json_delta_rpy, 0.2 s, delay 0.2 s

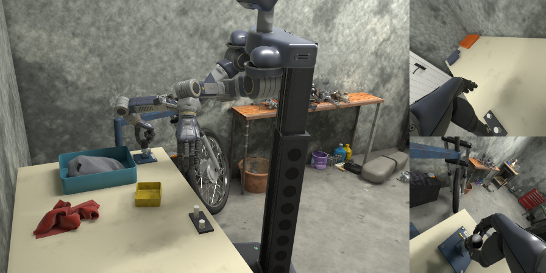R 515 -258 875, 0 0 -100, -81 -58 0, 28, tips 15 24 124, 24 68 125, 6 67 124, -10 40 63, -21 39 57. L 356 283 1050, 5 -2 -100, -1 -100 2, 96, tips 15 12 123, 21 -106 124, 4 -106 125, -13 -107 122, -28 -104 102. Base. Camera 401 1377 1602, -10 -91 -39, -99 10 3

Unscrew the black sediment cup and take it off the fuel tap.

{"right": {"position": {"x": 0.1, "y": -0.6, "z": 1.0}, "rotation": {"roll": 0.1, "pitch": -0.1, "yaw": 15.5}, "grip": 0.14, "thumb": {"thumb_x": 1.2, "thumb_y": 4.1, "thumb_z": -2.7}, "index": {"index_x": -0.7, "index_y": -1.2, "index_z": -1.0}, "middle": {"middle_x": 0.2, "middle_y": -1.8, "middle_z": -1.8}, "ring": {"ring_x": 0.0, "ring_y": 0.0, "ring_z": -1.8}, "little": {"little_x": -0.4, "little_y": -0.5, "little_z": -1.0}}}
